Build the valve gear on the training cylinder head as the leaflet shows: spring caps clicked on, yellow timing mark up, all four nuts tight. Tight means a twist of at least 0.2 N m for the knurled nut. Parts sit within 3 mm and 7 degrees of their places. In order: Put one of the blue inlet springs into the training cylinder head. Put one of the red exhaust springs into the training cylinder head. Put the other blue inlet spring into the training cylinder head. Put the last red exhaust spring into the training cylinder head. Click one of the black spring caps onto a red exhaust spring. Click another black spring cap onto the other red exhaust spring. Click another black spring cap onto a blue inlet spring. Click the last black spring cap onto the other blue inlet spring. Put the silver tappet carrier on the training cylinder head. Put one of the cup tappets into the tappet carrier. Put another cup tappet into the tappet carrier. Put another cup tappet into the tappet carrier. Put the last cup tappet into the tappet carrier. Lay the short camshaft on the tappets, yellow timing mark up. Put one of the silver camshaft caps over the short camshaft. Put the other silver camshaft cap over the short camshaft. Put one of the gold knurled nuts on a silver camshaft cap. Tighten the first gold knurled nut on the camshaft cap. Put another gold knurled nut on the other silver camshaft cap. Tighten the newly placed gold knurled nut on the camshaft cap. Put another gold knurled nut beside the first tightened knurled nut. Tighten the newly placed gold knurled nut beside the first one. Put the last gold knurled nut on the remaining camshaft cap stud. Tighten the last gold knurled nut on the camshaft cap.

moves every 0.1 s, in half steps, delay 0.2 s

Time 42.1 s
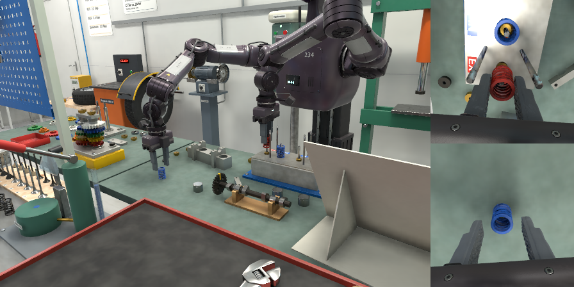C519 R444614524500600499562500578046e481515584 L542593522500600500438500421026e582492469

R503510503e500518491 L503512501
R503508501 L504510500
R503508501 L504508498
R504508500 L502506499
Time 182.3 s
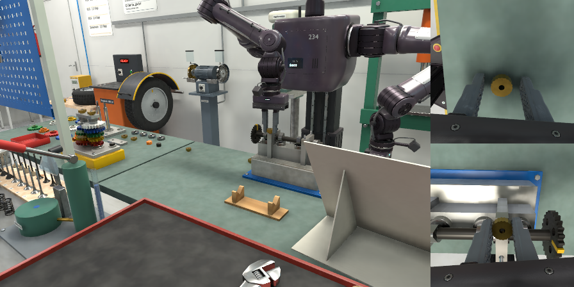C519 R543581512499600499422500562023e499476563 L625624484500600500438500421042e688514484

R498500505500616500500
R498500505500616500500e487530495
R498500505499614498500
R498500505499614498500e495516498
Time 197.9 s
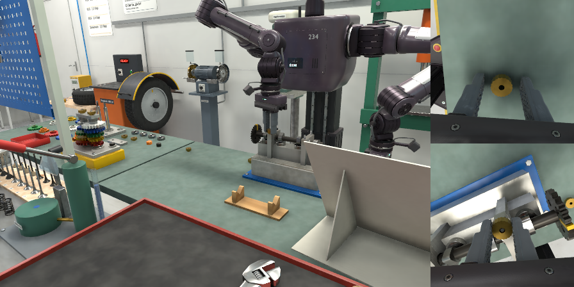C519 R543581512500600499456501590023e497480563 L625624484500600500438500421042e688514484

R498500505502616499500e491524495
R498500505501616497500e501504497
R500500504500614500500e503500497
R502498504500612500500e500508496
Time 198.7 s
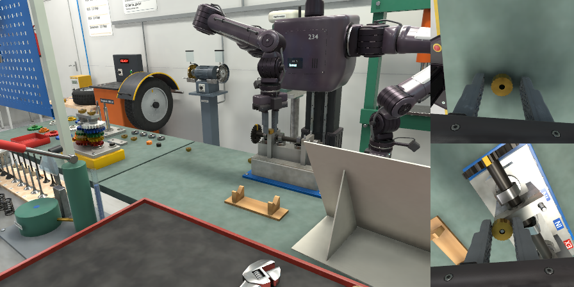C519 R543581513500600500594500535024e494485563 L625624484500600500438500421042e688514484

hold
R499498503500500500518 L499498503500498500460
L499498503500498500460
L501498502500500500460
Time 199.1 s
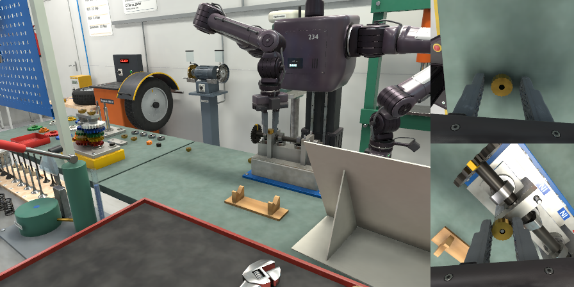C519 R543581513500600500597500525024e495485563 L625623484500600500438500421042e688514484

hold
hold
L499500503500500500469
hold
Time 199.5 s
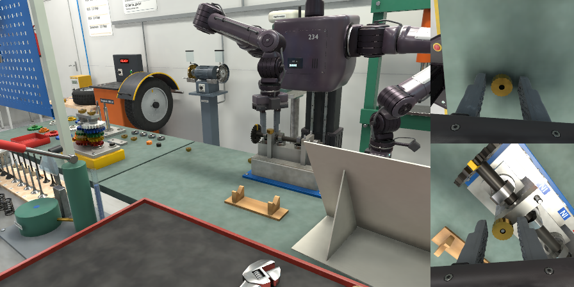C519 R543581513500600500597500525035e495485562 L625623484500600500439500421038e688514484

R500496504 L499496503
R500480504 L494482505
R500466504 L483464506497498499500
R493468510 L467448509499486498500
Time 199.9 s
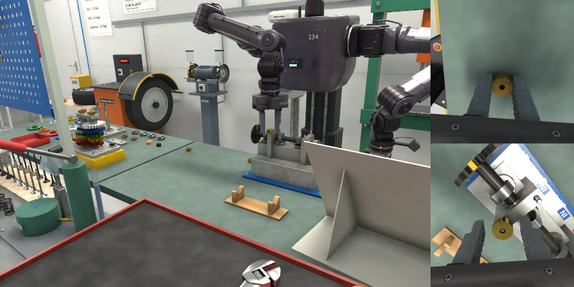C519 R543580513500600500597500525042e495485563 L625623484500600500439500421023e688514484

R484478518500498500500 L452438511500472500500
R468488530500480500500e479484536 L440428514500464500500
R453494546500460500500e471482553 L434420514500458500500
R438496561500444500500 L432416515500456500500
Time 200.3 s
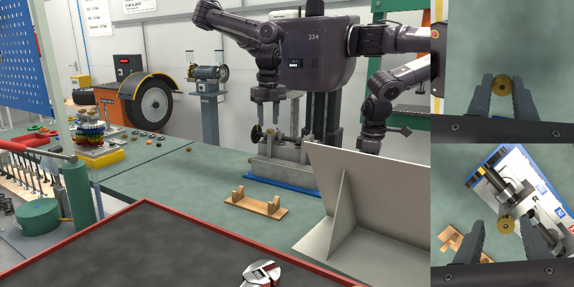C519 R541574515500600500596500528042e493482566 L617611486500600499451499413023e685513481

R428496570500436500500 L432416515500456500500e429462460
R429498567500438500500 L436420514502458499500e425444466
R436502562500440500500 L440424512502460499500e428430476
R441516560501440502500 L446432511500462500500e437426487
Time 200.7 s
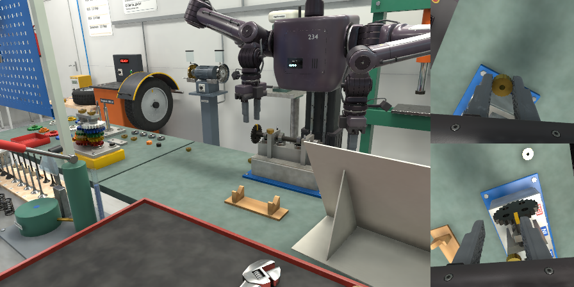C519 R529574526500600500579500561042e485479582 L604595488500600499478499403023e672507473

R442530561499440503500 L452440511500466500500e446428496
R439540565498434501500 L458450508500472500500e452438502
R435544569500430500500 L458460508500476500500e451446504
R433546570501428502500 L451476509500476500500e444456503
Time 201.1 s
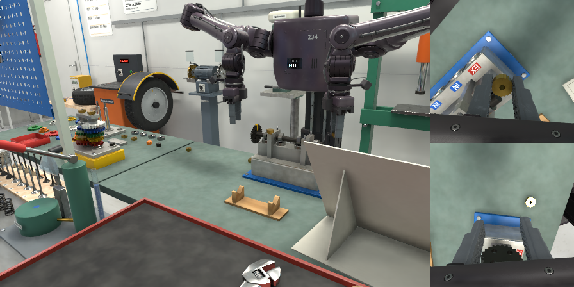C519 R514579542500600499538501592042e480481600 L590579491500600499509499400023e659491470

R433546570499426503500e489556588 L442490507501476502500e436472498
R431546571499426503500e495570596 L439498506501476502500
R431546571501426502500e505572594 L442500507501476502500
R433546570501426502500e515570587 L452500506500480500500
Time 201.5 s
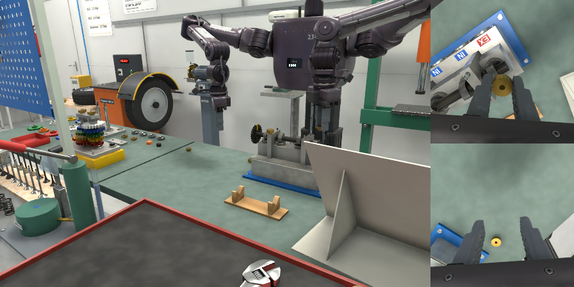C519 R501588555500600499491501600042e477491620 L580574492500600500525499403023e647481471

R434544572501426502500e524562586 L463502506498488501500
R434544572499426503500e529550575 L477508504499494503500
R435544569499426503500 L492512501
R436542566499428503500
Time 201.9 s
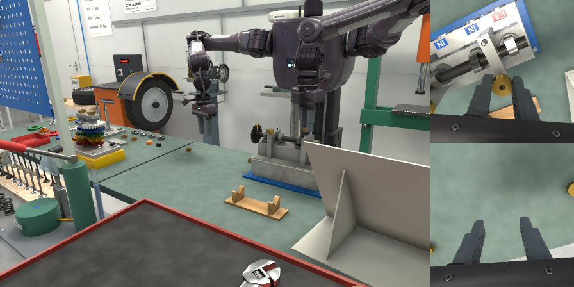C519 R483600573501600500434501575042e481507641 L568575494500600499539499408023e634480470

R439540563501430502500 L502502499500500500500
R446536555501438502500
R455532547501450502500
R469526534499472503500
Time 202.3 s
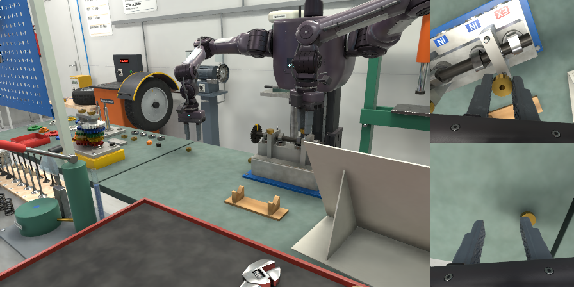C519 R469609588501600500405501531042e488513653 L567576494500600499540500408023e633481470

R481518522499488503500e498496501
R493508510e493492494
R501502502500500500500
L504500500
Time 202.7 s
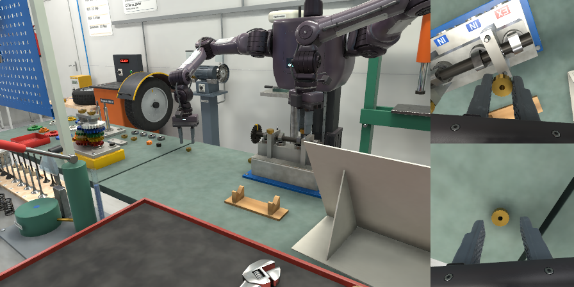C519 R463615594500600499401500513042e490514656 L567576494500600499539499408023e633481470

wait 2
L503498501
R504498500 L504498500
R506496499 L505498498
R506496499
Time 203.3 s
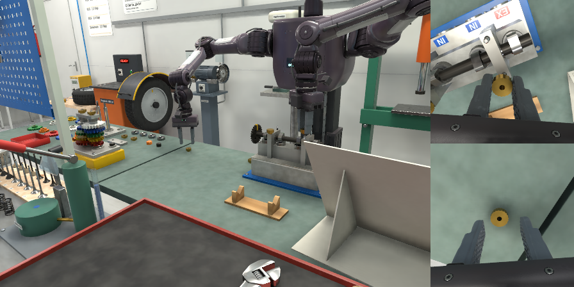C519 R463615594500600499401500513042e490514656 L567577494500600499539500408023e633481470

hold
hold
hold
R503502501 L503500501
R504508500 L503502501
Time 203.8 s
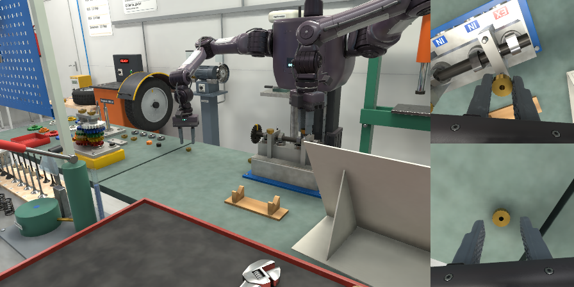C519 R463615594500600499401500513042e490514656 L568576493500600499539500408023e633481470

R505510502
R503508503 L504502500
R503508503 L505502502
R504508500 L503502503
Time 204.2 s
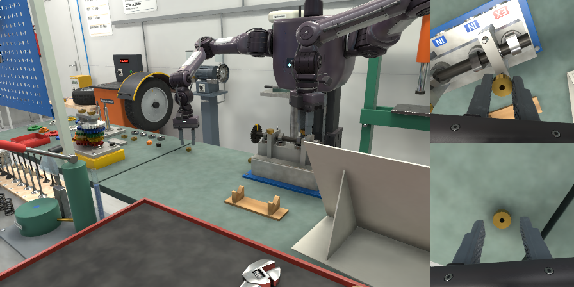C519 R464617594500600500401500513042e490513655 L567577493500600499539499408023e633481470

R504508500 L503502501
R503510501 L502502499
R503510501 L502502499
R504510500 L503502501
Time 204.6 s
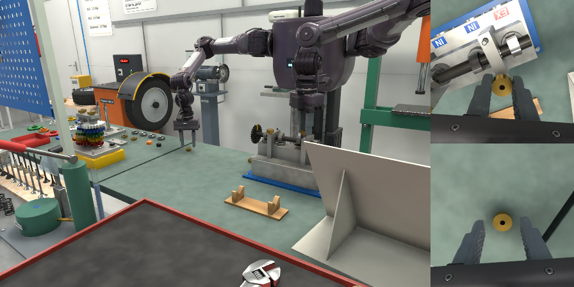C519 R464619595500600500401500513042e489513655 L568578493500600499539500408023e633482470

R503508503 L503504501
R503508501 L503508501
R503508501 L503508501
R503508501 L503508501
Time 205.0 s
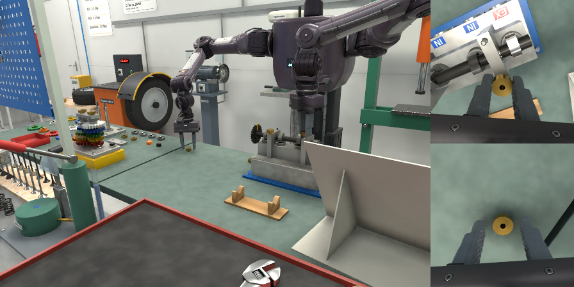C519 R464622595500600500401500513042e489513654 L568578493500600499539499408023e632482470

R502506499 L503506501
hold
hold
hold
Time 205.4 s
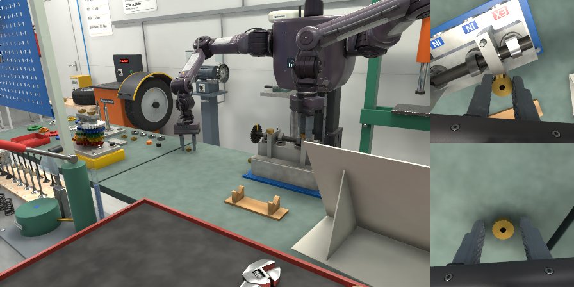C519 R464624595500600499401500513042e488513653 L568580493500600499540500408023e632483469

L503502501500548500500
L503502501500594500500e493486508
L501502502500610500500
L501502502500612500500e491482509
L502502504500612500500
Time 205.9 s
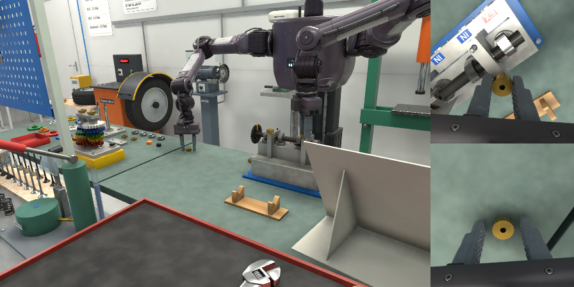C519 R464624595500600499401500513042e488513652 L568580493500600499516500401023e632481470

L502502504500612500500
L502500504499612498500e490480511
L502500504499612498500
L502500504500612500500e490480511
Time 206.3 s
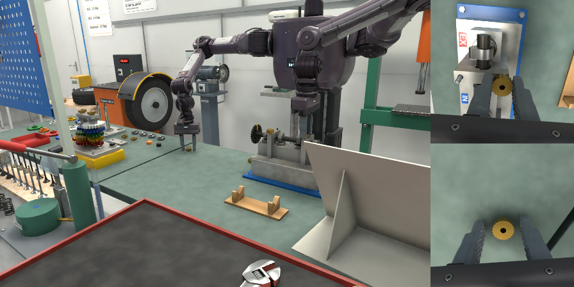C519 R464624594500600499401500513042e488513652 L568580493500600500438499422023e631478472

L502500504502612499500
L502500504502614499500
L503500503502612499500e495498504
L503500503500612500500
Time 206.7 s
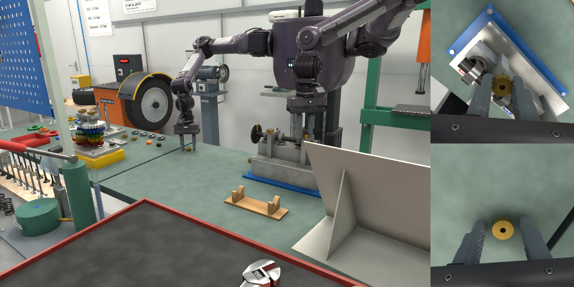C519 R464624594500600499401500513042e488513653 L568580493500600499400500505023e630473474

L503500503500612500500e495498502
L503500503500612500500e497504497
L503500503500612500500
L503500503500612500500e494500501
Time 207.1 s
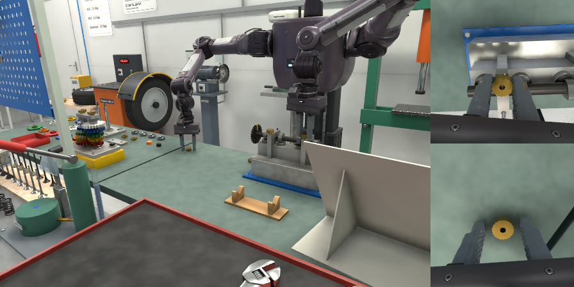C519 R464624595500600500401500513042e488513653 L567580493500600499430500572023e630472475

L503500503499612498500e497506497
L503498503499610498500
L503498503500610500500e496500500
L504498500500610500500e497504497
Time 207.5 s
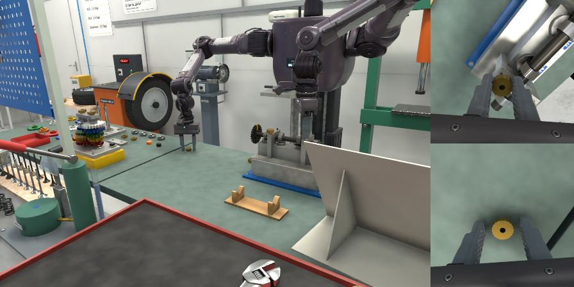C519 R464624595500600499401500513042e488513653 L567580493500600500518500598023e629472475

L504498500500612500500
L503498501500610500500e496502502
L503498501499610498500
L503498501500610500500
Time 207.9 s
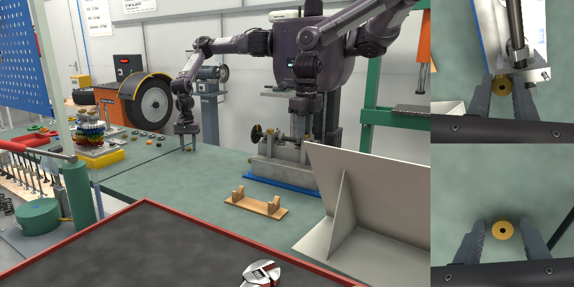C519 R464624595500600499401500513042e488513653 L567580493500600500580500560023e630472475

L503498501500604500500
L502498499499564498500
L502498499500522500500
hold
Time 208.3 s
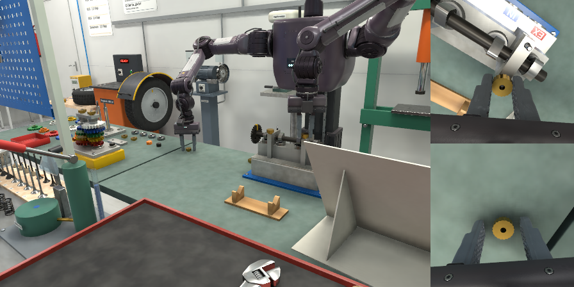C519 R464624595500600499401500513042e488513653 L568580493500600500596500473023e629470476

hold
L502498499500498500514
L502498499500498500510
hold
L502498499500492500500
L502498499500452500500
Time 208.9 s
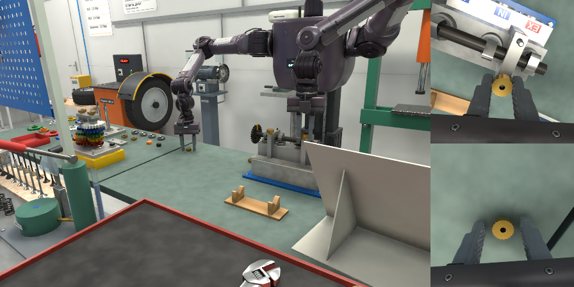C519 R464624595500600499401500513042e488513653 L568580493500600500593500463023e629470477

L503498501500408500500
L503500501500390500500
L504500500500388500500
L504500500498386501500e501518488
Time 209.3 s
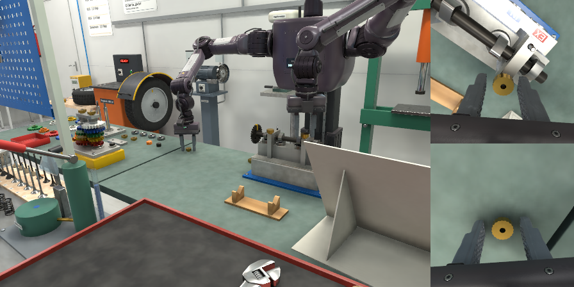C519 R464624595500600499401500513042e488513653 L567580493500600500599500488037e629472475

L503498501498386501506
L503498503500386500500
L503500501500386500500
R503498501 L503500501500386500500e501516493
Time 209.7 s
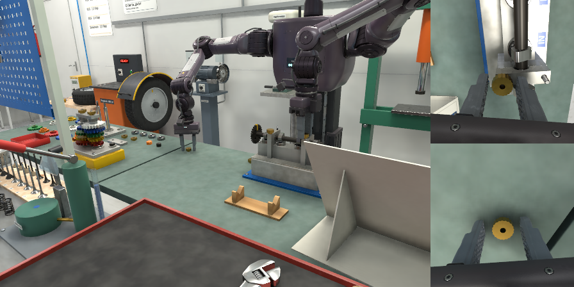C519 R464624594500600499401500513042e488513653 L567580493500600500566500575033e630476472

L503500501498386501500
L503498501498388501500
L504498500501388502500e504514494
L504500500501386502500
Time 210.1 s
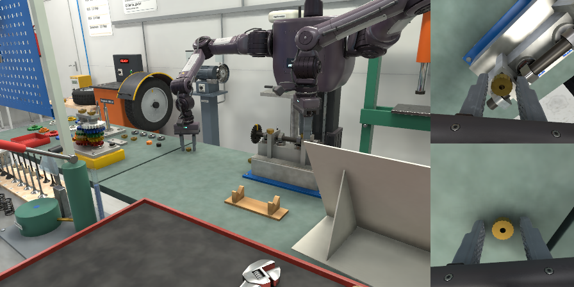C519 R464624595500600500401500513042e488514653 L567580493500600500484500599033e631481470

L504500500500386500500
L503500501500386500500
L503500501500386500500e496504500
L503500501500386500500e494488505
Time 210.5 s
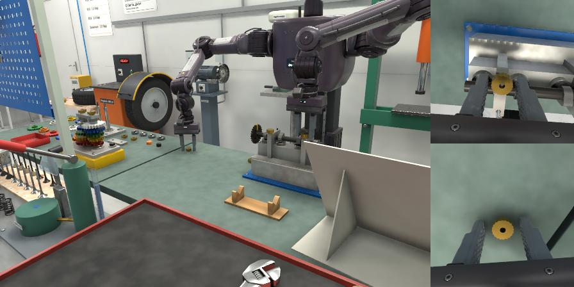C519 R464624595500600499401500513042e488513653 L568580493500600500415500552033e633485469

L503498501498386501500
L503498501500386500500
L504500500500386500500e495496502
L504500498500386500500e494486505
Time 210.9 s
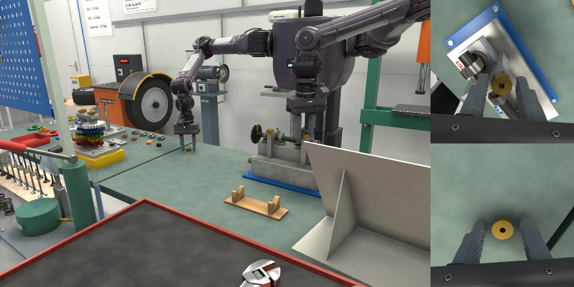C519 R464624595500600499401500513042e488513653 L567580493500600500402500479033e632485469

L503498501500388500500
L503498503500386500500e497504499
L503500501500386500500e495494502
L502498499500388500500
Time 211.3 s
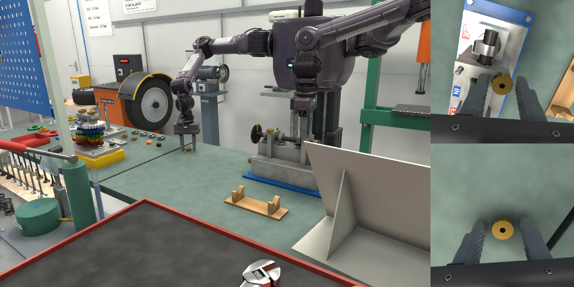C519 R464624595500600499401500513042e488513653 L567580493500600500463500407033e632485468

L503498501500394500500e498508496
L503500501501434502500
L504500500498478501500
hold
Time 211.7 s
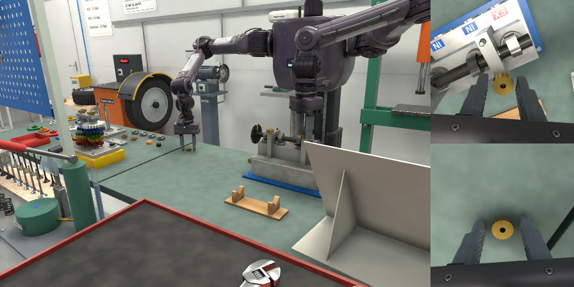C519 R464624595500600499401500513042e488513653 L567580493501600500545500411033e632486468

L503498501500500500500
hold
L503500501500500500467
hold
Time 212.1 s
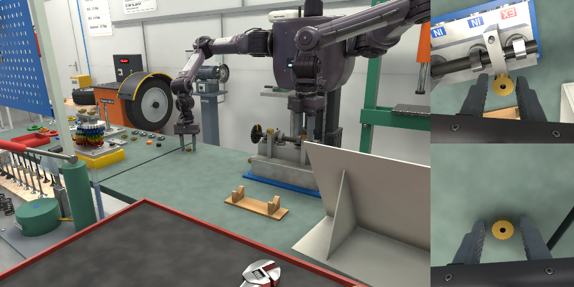C519 R464624595500600499401500513042e488513653 L567580493500600500554499416033e632486468

hold
hold
hold
hold
L501498502501508502500
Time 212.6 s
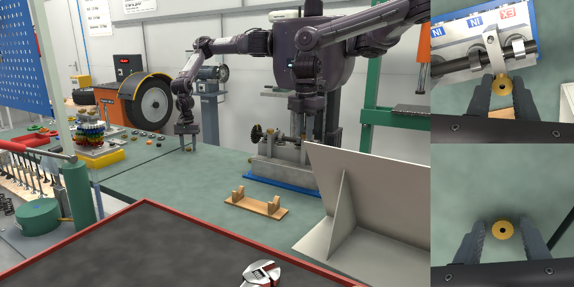C519 R464624595500600499401500513042e488513653 L568580493501600499554499416023e632486468

L501498502501548502500
L501498502501592502500e498488505
L503498501502612499500
L503498501502614499500e494482507
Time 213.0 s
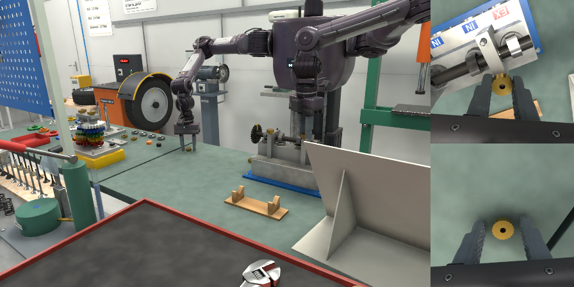C519 R464624595500600499401500513042e488513653 L568580493500600499531499405023e632486468

L503498501500612500500
L501498502500614500500
L501498502502614499500e493484508
L501498502500614500500
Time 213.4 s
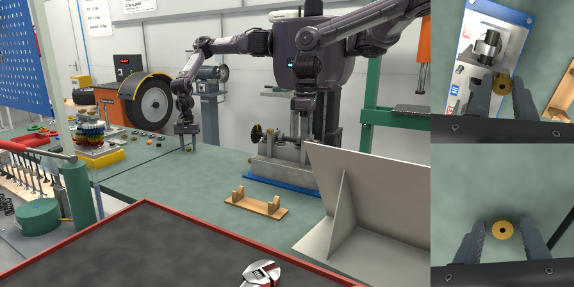C519 R464624595500600499401500513042e488513653 L568580493500600499448500415023e632482470

L503498501500614500500e494478511
L503498501502614499500
L503498501500614500500
L503498501500614500500e490480511
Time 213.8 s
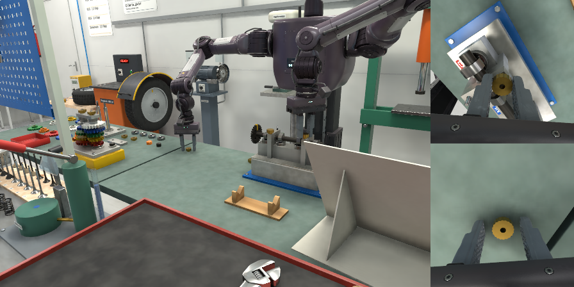C519 R464624595500600499401500513042e488513653 L568580493500600499401500486023e631478472

L503498501500614500500
L503498501500612500500e489478514
L503498501500612500500e494494505
L503500501500614500500
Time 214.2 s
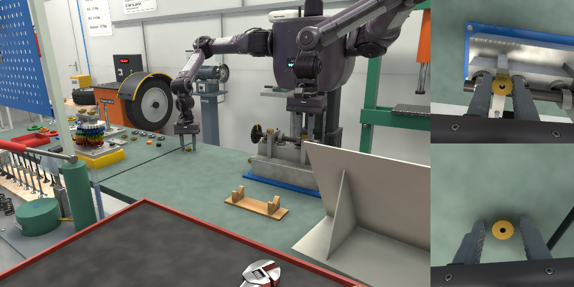C519 R464624595500600499401500513042e488513653 L568580493500600500425500566023e630474474

L503500501500614500500e493498503
L503500501499614498500e497508497
L503500501499614498500
L503500501500614500500
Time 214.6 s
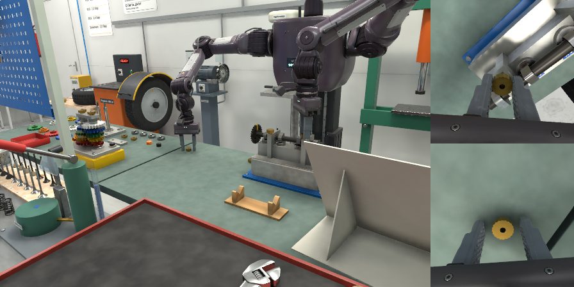C519 R464624595500600499401500513042e488513653 L568580493500600500491500600023e629472475

L503500501500614500500e497502497
L503500501500614500500
L503500501502614499500e497506497
L503500501500614500500
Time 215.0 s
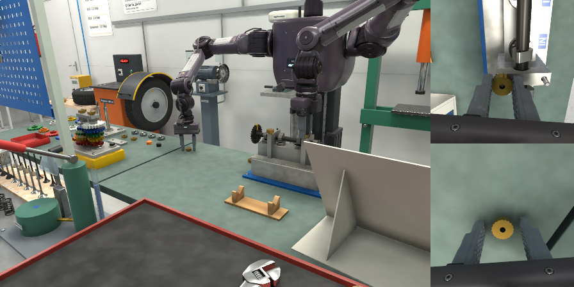C519 R464624595500600499401500513042e488513653 L568580493500600499578500563023e629472475

L503500501500614500500
L503500501500606500500
L503500501500566500500
hold
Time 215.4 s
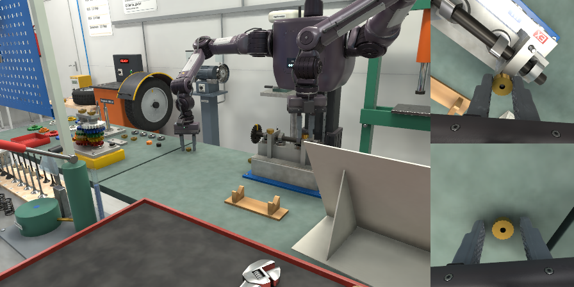C519 R464624595500600499401500513042e488513653 L568580493500600500598500482023e629471476

hold
L503500501500500500500
hold
L503500501500500500514
L503500501500500500510
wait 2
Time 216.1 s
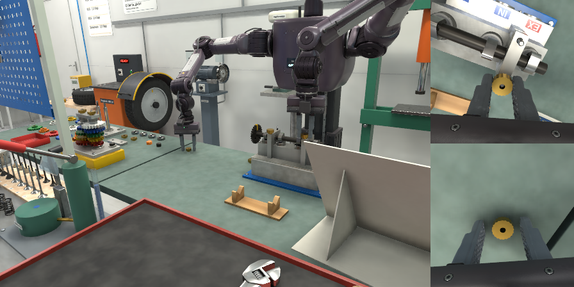C519 R464624595500600499401500513042e488513653 L568580493500600500593500463023e629470476

L503500501500492500500
L503498501500452500500
L503498501500408500500
L504500500500390500500
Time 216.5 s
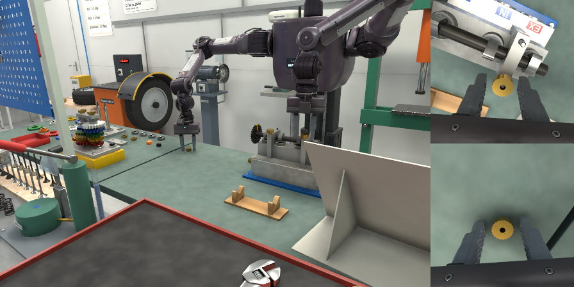C519 R464624595500600499401500513042e488513653 L567581493500600500595500470037e629470476

L503500501500388500506
L503498501500386500500
L502498499500386500500e502516490
L502500499498386501500
